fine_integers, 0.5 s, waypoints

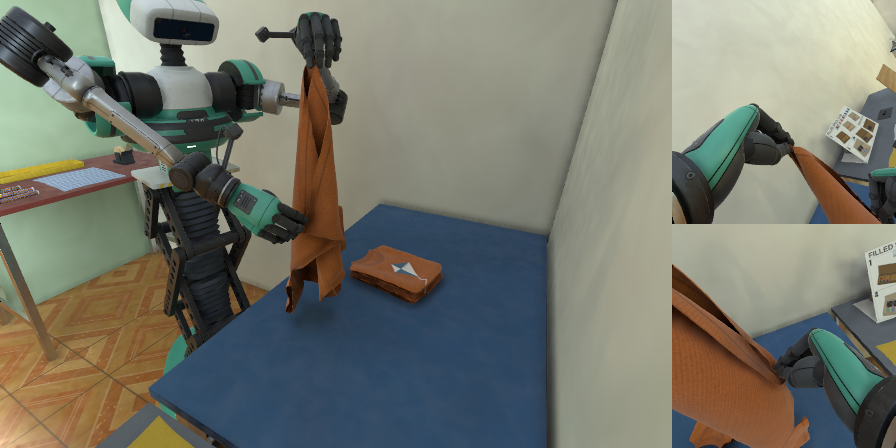R 605 -48 308, 12 81 -58, 98 -18 -4, 0, tips 13 47 123, 21 50 126, 3 47 125, -13 47 122, -28 49 109. L 570 25 595, 59 -39 -71, -58 41 -70, 0, tips 15 -43 124, 22 -49 125, 5 -50 126, -12 -47 122, -28 -49 109. Base. Camera 1094 -450 585, -64 65 -41, 71 70 1
60507,-4836,30839,-18196,-14831,-9009,0,1331,4705,12299,2138,4989,12553,327,4686,12549,-1280,4705,12161,-2783,4868,10873,57016,2544,59470,-12141,23083,-9434,0,1450,-4274,12429,2193,-4918,12531,480,-5040,12579,-1237,-4740,12199,-2785,-4927,10942,0,0,0

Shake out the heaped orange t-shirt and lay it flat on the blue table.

60412,-5252,30800,-18195,-14831,-9010,0,1678,4965,11819,2100,5317,12413,402,5777,12566,-1380,6512,12360,-2990,6536,11089,56996,2535,59496,-12126,23084,-9425,0,2201,-8799,9451,1779,-2276,11000,498,-3507,11692,-1234,-4811,12191,-2779,-4923,10943,0,0,0
